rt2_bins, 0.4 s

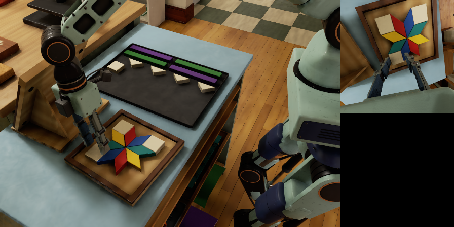R 568 203 65, -14 5 -99, -92 37 15, 50. Base. Camera 253 678 689, 17 -70 -70, -97 -23 0

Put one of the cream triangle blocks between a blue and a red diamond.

0 103 62 144 118 123 62 182 128 128 128
